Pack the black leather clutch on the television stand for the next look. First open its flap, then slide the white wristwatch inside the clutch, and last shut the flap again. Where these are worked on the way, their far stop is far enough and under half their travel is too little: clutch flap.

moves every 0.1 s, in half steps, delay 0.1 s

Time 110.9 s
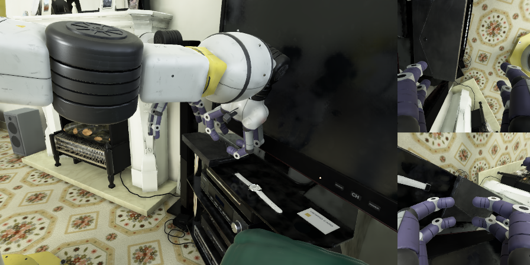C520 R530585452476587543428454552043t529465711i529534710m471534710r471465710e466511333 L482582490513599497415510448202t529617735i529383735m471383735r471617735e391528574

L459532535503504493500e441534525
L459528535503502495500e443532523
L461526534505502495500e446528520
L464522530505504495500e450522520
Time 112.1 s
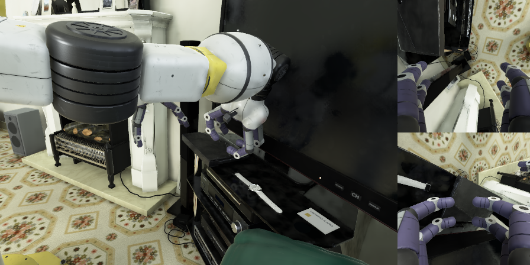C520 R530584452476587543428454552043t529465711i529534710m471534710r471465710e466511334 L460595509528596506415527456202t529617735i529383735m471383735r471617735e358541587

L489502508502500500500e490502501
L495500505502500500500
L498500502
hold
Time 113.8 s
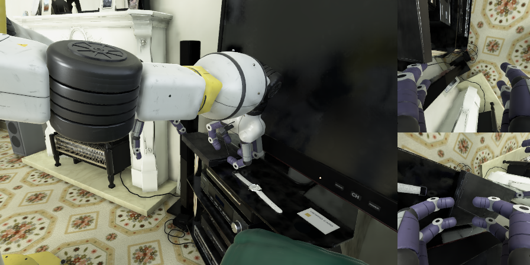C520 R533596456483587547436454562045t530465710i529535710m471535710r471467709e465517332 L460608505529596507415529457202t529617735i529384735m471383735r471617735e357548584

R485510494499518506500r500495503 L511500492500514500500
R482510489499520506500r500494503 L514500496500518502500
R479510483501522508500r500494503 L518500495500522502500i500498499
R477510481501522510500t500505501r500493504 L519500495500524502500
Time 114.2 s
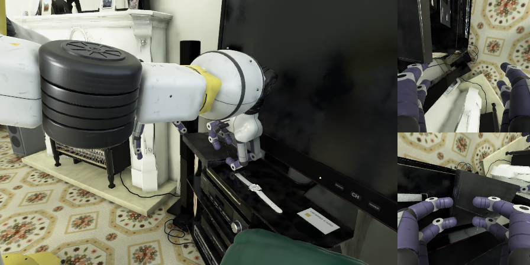C520 R532596454488588546446456571048t529462710i529535710m471535710r471468709e467517325 L461608505529595506413529460202t529617735i529384735m471383735r471617735e357548584

R477512483501522510500r500492504 L519500495502524500500
R480512487501520510500r500491504 L517500493502524500500i500498499
R481512493502516512500t500508499r500490504 L515500492502522502500i500497499
R486514500500512516500t500509499 L511500490500518502500
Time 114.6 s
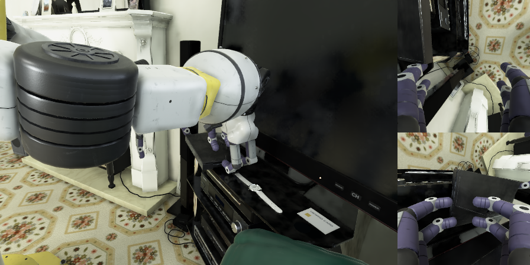C520 R530596448493589546459456580050t529460711i529535710m471535710r471468709e469518313 L465608505530595503410529469202t529617735i529385735m471383735r471617735e357546585

R489514510499508518500t500510498r500490504 L506500489i500496499
R492512515499504518500t500511498r500489506 L504500489502514500500
R492512515499502518500t500512497r500488506
R492512515497500521500t500513496r500487507
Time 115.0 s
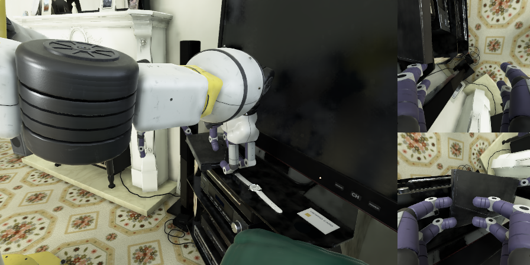C520 R530596447488589544468455583050t529459713i529535710m471535710r471468708e468517316 L466608506530595502409529471202t529617735i529384735m471383735r471617735e357546585

R492514515497502521500t500514495r500486508 Li500496499
R492512515497502521500t500515494r500484509 L502500488502514502500
R492514515497502521500t500516493r500483510 Li500496498
R492514517497502521500t500516492r500481510
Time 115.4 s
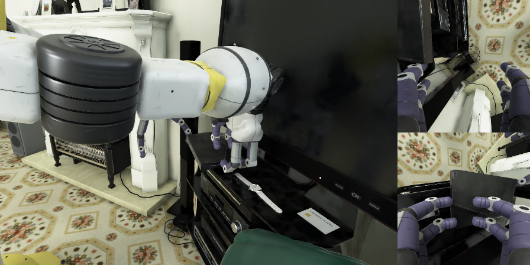C520 R530595447478589540472455585050t529460714i529535710m471535710r471469707e467515327 L466608506530595502409529471202t529617735i529384735m471383735r471617735e357546585

R490516516497502521500t500517491r500480511 Li500496498
R490516516497500521500r500478512
R488518514497500519500t500513493r500478512
R480520513498502514500t500512494r500476512e452486624
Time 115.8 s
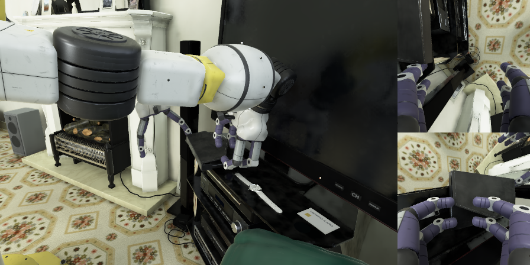C520 R531594447470588538476455586044t529465710i529535710m471535710r471469707e463512344 L466608506530595502409529471202t529617735i529384735m471383735r471617735e357546585

Rt500511495r500475513e465496576 L504500487e507504495
R475522510500502510500r500474513 Li500496499e507506495
R475522510t500510496r500473513e489508522
Rr500471513e497514505
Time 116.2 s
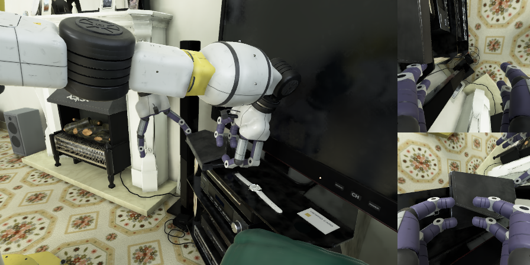C520 R531594447467587537477455586043t530466709i529535710m471535710r471469708e457508359 L466608506529596502409529470202t529617735i529383734m471383735r471617735e357547585

Rt500509497r500471513 Li500498499
Rr500470513
R475522508502504512500t500508498i500501500m500501500r500469513 L504500487
R479520507503502510500t500507499i500502501m500502501r500467513e505522477
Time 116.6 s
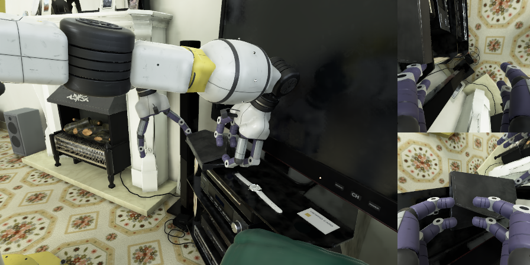C520 R531594448468588536476456587044t530466709i529535710m471535710r471469709e457508358 L466608506530595502409529470202t529617735i529383734m471383735r471617735e357547585

R479514507505500505500t500507499e528530427 L504498487502512502500i500497499
R478510503509500503500t500508499r500468512e531536410 Li500498499
R482506503510500502500r500468510 L504496489
R486502504510500502500 L505496491502510500500
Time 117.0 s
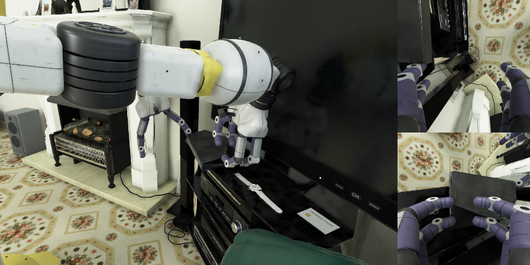C520 R530593447471589535472457586048t530463711i529537711m471537711r471464713e463510344 L466608505529596502409528470202t529617735i529382734m471383735r471617735e358547585

R493502505510500500500
R491496505510496499500r500482504 L503498491502508500500
R483490507513490490500r500487503 L501498494
R475484506511482482500t500507498r500494501 L501498496i500498499
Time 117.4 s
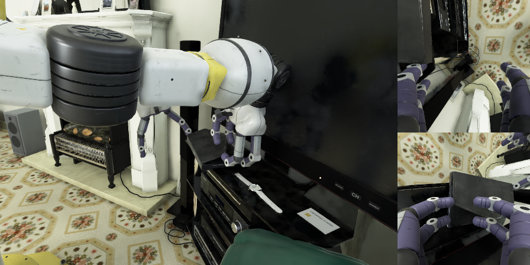C520 R530590447475589538466455582046t530465711i529537711m471537711r471447718e466512332 L466607505529596502409528469202t529617735i529383734m471383735r471617735e358547584

R469474507509474478500t500505499r500517495
R469474509505468481500t500504499r500522493 L501498496
R469480509502466484500t500503499r500518493
R469484509498466486500t500502499 L499500494
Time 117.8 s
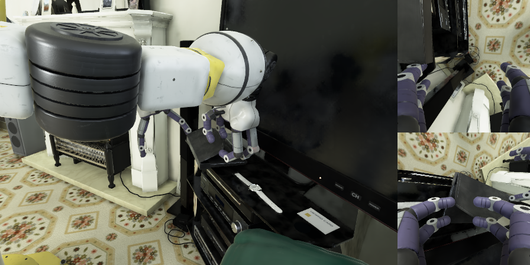C520 R525586447483591539444459572045t530466711i529537711m471537711r471454715e469512320 L466607506529596502409528470202t529617735i529383734m471383735r471617735e357546585

R469486507496464486500 L499498494
R471492506492464489500t500502500r500502500 L501498496
R475496506490464489500 L501500496502508500500
R475498506490464489500 Li500498500
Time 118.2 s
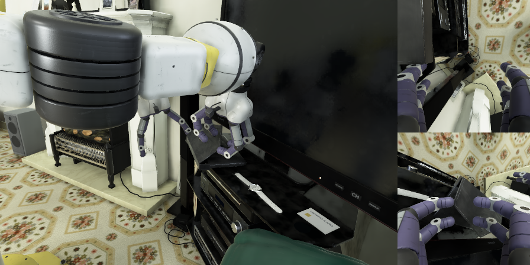C520 R520584446484594531423468555047t530464711i529537711m471537711r471462711e469508321 L466607506529596502409528470202t529617735i529383734m471383735r471617735e357546585

R474498504490464487500 L499498496
R476500502488466488500
R478498501488464488500 L500500498
R484498498488464488500 Li500500499
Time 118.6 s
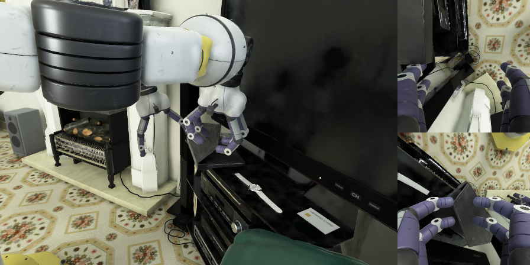C520 R515584445487597520408480535048t530463712i529537711m471537711r471463711e469504326 L466607507529596502409529471202t529617735i529382734m471383735r471617735e357546585

R488498500490464487500 L500500498i500501500
R494496501490462487500t499502498 L507494507502508500500
R498496502488462488500 L526478528503514504500
R500498502488466490500t500500499 L550462547501520506500
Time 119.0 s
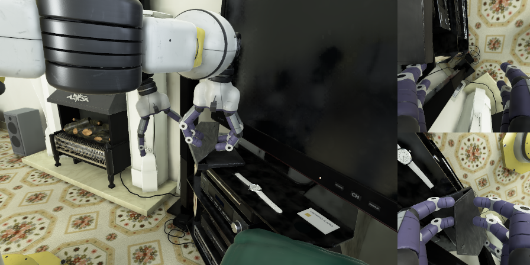C520 R514584444492599510401491509046t529466711i529537711m471537711r471462712e468501329 L466607508530596502408529472202t529617735i529383735m471383735r471617735e356545586

R502502502491470491500t500498500 L573454558501524508500
R502502502495476493500t500497501 L590456549501526508500
R503500504497482494500 L601466525501526508500
R501498504497488494500 L597480500503524508500
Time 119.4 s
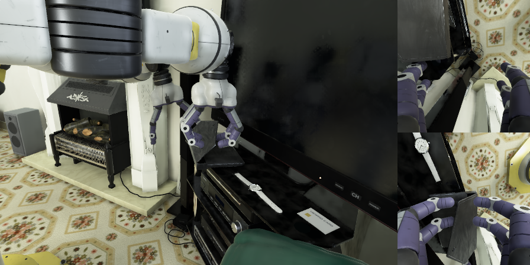C520 R514584444498600503401498486047t529464710i529537711m471537711r471463712e467498334 L481598518524597498403523489202t529617735i529383735m471383735r471617734e365539585

R499496506497490494500 L573500485505522505500
R495494507499492494500 L545518479505518503500i500501500
R492492501501496492500 L518528485
R487490496502498490500 L507526491
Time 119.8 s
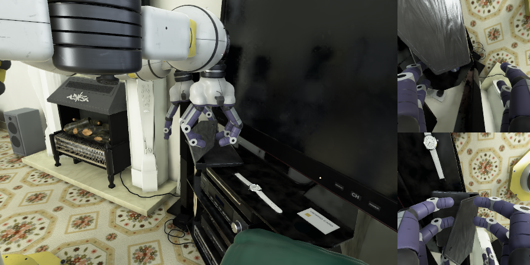C520 R514583445501600501402501478048t529463711i529537711m471537711r471463712e467496336 L496597516515599495401515507202t529617735i529383735m471383735r471617735e382538576

R479486493504498487500 L497520496501500496500i500501501
R471482494504500487500 Li500503502
R462478491504500487500 Li500505502
R456478488504500487500 Li500507503
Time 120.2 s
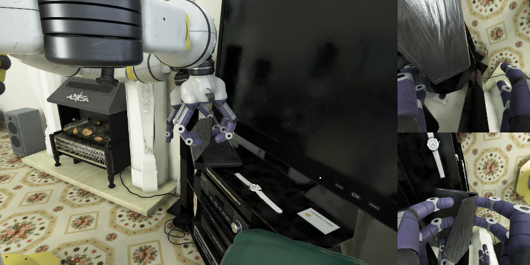C520 R510580444512599503403512477048t529463711i529537711m471537711r471463712e469494328 L497600515519598495402519508202t529617735i529378733m471383735r471617735e380539576

R450484487504500487500 L498508500i500508503
R445490486502500488500 Li500508503
R443498486502500488500 Li500508503
R441504487500498490500 Li500509503
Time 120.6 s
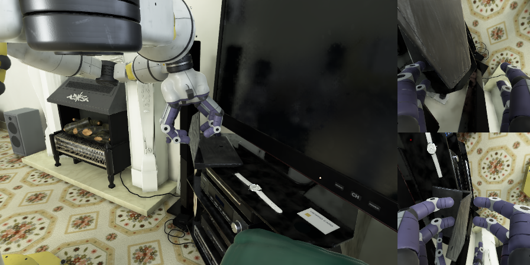C520 R500576442524597506406525478048t529463711i529537711m471537711r471463712e471489319 L498600515519598494402520508202t529617735i529380733m471383735r471617735e380539576

R439514485501500494500
R439520483501500496500 Li500509504
R438526477501500494500
R453522467499500496500t501505500i500495500m500495500r500505499 Li500509503
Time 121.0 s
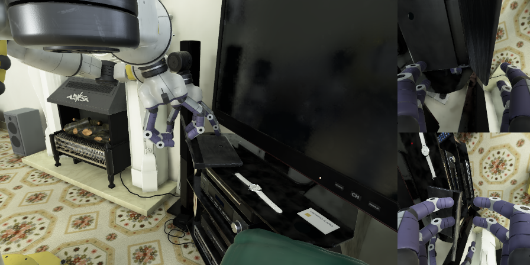C520 R487578438533594509408534479048t529463711i529537711m471537711r471463712e471489314 L498600515519598494402520508202t529617735i529382734m471383735r471617735e380539576

R483510442495498509500e503498453 Li500509503
R521496422491498524500i500496499m500496499e503494429 Li500509503e511508490
R549494412491498534500t500500499i500497499m500497499r500503499
R568502415491496534500t500499500i500499500m500499500r500501500
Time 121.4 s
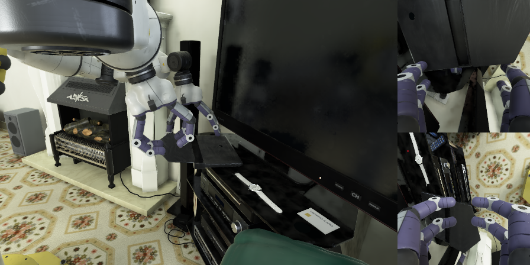C520 R482580427530595508408531478039t530468711i529533711m471533711r471467711e472489304 L498600515520598494402520508202t529617735i529383735m471383735r471617735e380540576

R586508428492496527500t500500499i500497499m500497499r500503499
R595512443493496521500t500501500i500500501m500500501r500500501
R603516456494494515500i500501500m500501500r500499500
R604520468496492511500i500501500m500501500r500499500
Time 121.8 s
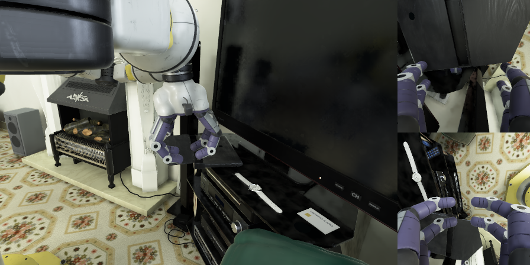C520 R498582411509600503404510473037t530468710i529531710m471531710r471469710e471493292 L498600515520598494402520508202t529617735i529383734m471383735r471617735e380540576

R602522481497494507500 L496510501
R605524486496494503500
R606526492498494498500
R607528498497494496500
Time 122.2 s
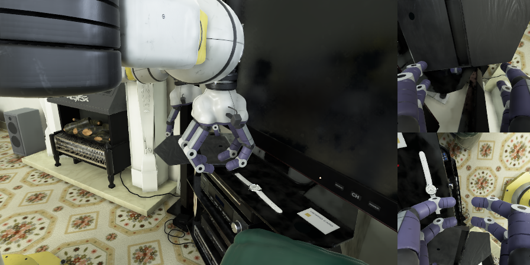C520 R520586405499600501406499467037t530469710i529531710m471532710r471468710e472497297 L498600515520598494402520508202t529617735i529383735m471383735r471617735e380540576

R599526501499494494500
R592522504499494492500
R568518506499496490500
R545512505499498490500
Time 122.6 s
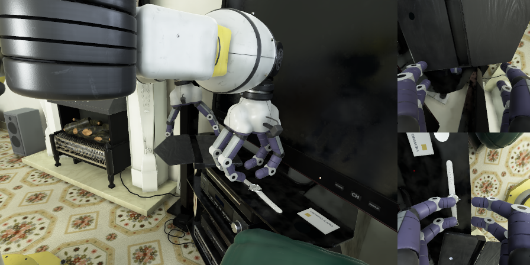C520 R541592405496600501408497462037t530469710i529532710m471532710r471468710e471500312 L498600515520598494402520508202t529617735i529383735m471383735r471617735e380540576

R525506502
hold
hold
hold
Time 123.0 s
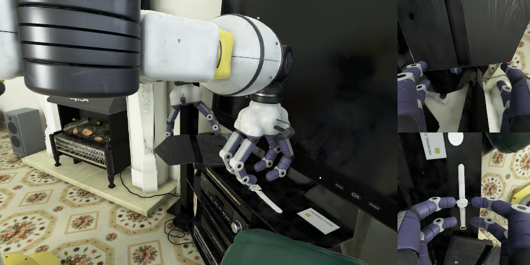C520 R547594406499600500408499461037t530469710i529531710m471532710r471468710e471501317 L498600515520598494402520508202t529617735i529383735m471383735r471617735e380540576

R511506482i500499500m500499500r500501500
R523514462t500502499i500497499m500497499r500503499
R528522447t500503500i500497500m500497500r500503500
R528526445i500498499m500498499r500502499
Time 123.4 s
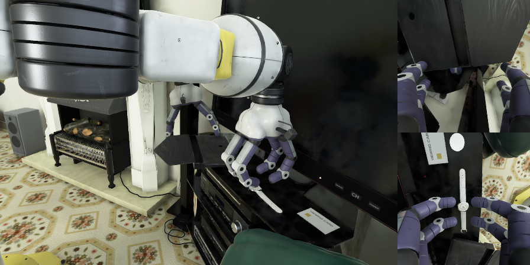C520 R549595402500600500408500461036t530469710i529531710m471531710r471469710e471501314 L498600515520598494402520508202t529617735i529383735m471383735r471617735e380540576

R524530456i500499501m500499501r500501501
R518532471i500498499m500498499r500502499
R508530485t500499500i500500501m500500501r500500501 Li500507503
R503524495t499500500
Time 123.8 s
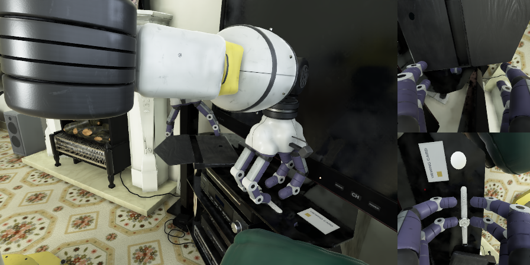C520 R554601392500600501408500461031t530471710i529528710m471528710r471472710e471504309 L498600515520598494402520508202t529617735i529383734m471383735r471617735e380540576

R500516500
R500510502t500501500
hold
hold
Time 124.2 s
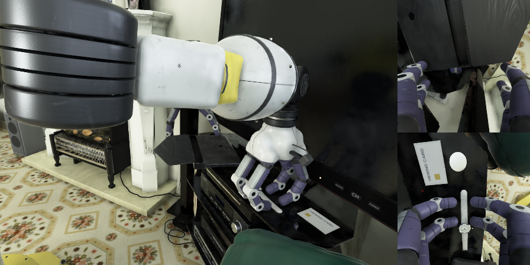C520 R554605392500600500408500461032t529471710i529529711m471529711r471471711e471506310 L498600515520598494402520508202t529617735i529383735m471383735r471617735e380540576

R500502500t500505500i500495500m500495500r500505500
hold
Rt500504500i500495500m500495500r500505500
Rt500503500i500495500m500495500r500505500
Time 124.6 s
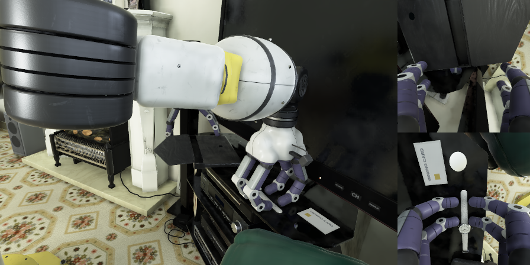C520 R554605392500600500408500461023t529476710i529524711m471524711r471475711e471506309 L498600515520598494402520508202t529617735i529383735m471383735r471617735e380540576

Ri500495500m500495500r500505500
Rt500503500i500495500m500495500r500505500
Rt500503500i500495500m500495500r500505500
Rt500504500i500495500m500495500r500505500
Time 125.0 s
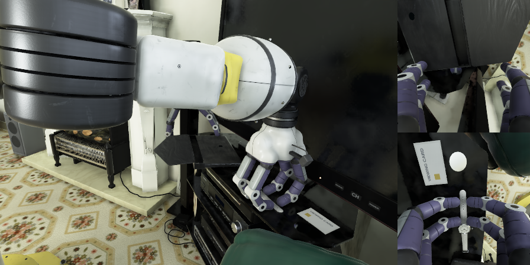C520 R554605392500600500408500461013t530479710i529519711m471519711r471481711e471506309 L498600515520598494402520508202t529617735i529383735m471383735r471617735e380540576

Rt500504500i500495500m500500499r500500499
Rt500499500i500499500m500498499r500502499
Rt500501498i500496497m500495497r500505497
Rt500503497i500494496m500493497r500507497
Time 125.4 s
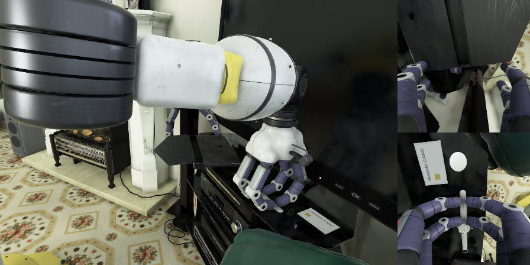C520 R554605392500600500408500461009t530481711i529516711m471518711r471481711e471506309 L498600515520598494402520508202t529617735i529383735m471383735r471617735e380540576

Rt500502499i500496497m500495498r500506498
Li500508502
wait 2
R500496500
R498486502 Li500507503
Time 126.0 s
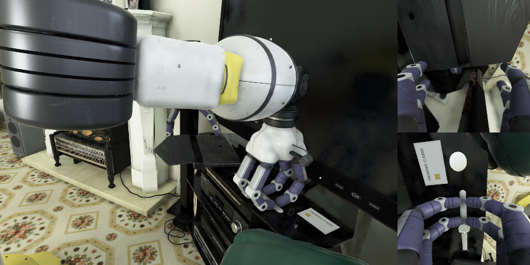C520 R554605392500600501408500461009t530481710i529516711m471517710r471482711e471506309 L498600515520598494402520508202t529617735i529383734m471383735r471617735e380540576

R493462509
R485442518500502502500
R465436540499506504500t500503498i500494497m500494497r500507496
R446446559497508507500
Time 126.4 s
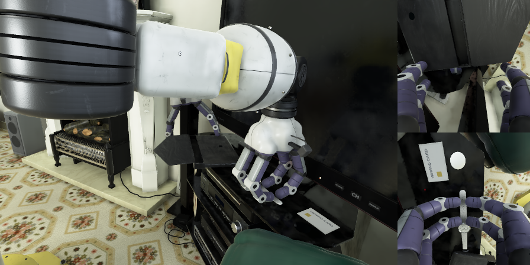C520 R553598393500600501408501462009t530481710i529516711m471517711r471482711e471503308 L498600515520598494402520508202t529617735i529383734m471383735r471617735e380540576

R432460573497510507500t500504498i500493497m500493497r500508496
R430474575497510507500i500492496m500492496r500509495
R427484580499510508500
R427490578498510510500
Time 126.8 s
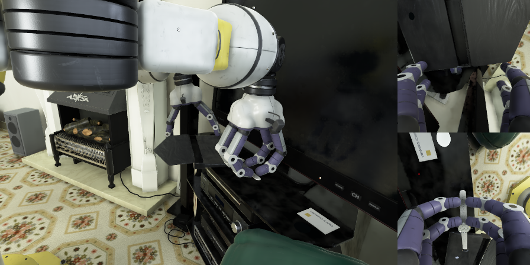C520 R539588407497600499405497469009t530481710i529516711m471517711r471482711e471498314 L498600515520598494402520508202t529617735i529383734m471383735r471617735e380540576

R429496577499510508500
R429500579499512508500
R427502580499510508500
R429502581499510508500
